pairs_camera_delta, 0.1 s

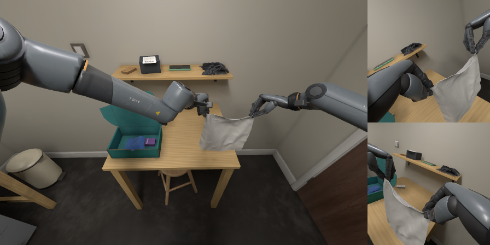R 302 -36 599, -46 63 62, -34 -78 53, 0, tips 15 42 123, 24 49 125, 6 51 125, -13 48 121. L 94 -38 599, 32 63 71, -33 78 -54, 0, tips 13 -43 123, 24 -49 125, 6 -52 127, -13 -47 121. Base. Head 0 42. Camera 1451, 0 -74 -67

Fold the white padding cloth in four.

R: position x=+1 y=+5 z=-5 rotation rx=+0.0 ry=+0.3 rz=-0.4 thumb thumb_x=+6 thumb_y=+28 thumb_z=-13 index index_x=-2 index_y=-17 index_z=-8 middle middle_x=+0 middle_y=-11 middle_z=-5 ring ring_x=+0 ring_y=+0 ring_z=+0 | L: position x=+0 y=+6 z=-6 rotation rx=+0.2 ry=-0.7 rz=+0.1 thumb thumb_x=+8 thumb_y=-28 thumb_z=-13 index index_x=-2 index_y=+18 index_z=-8 middle middle_x=+0 middle_y=+14 middle_z=-7 ring ring_x=-1 ring_y=+0 ring_z=+0 | base forward=+0 left=+0 turn_left=+0.0 | head pan=-0.1 tilt=+0.0
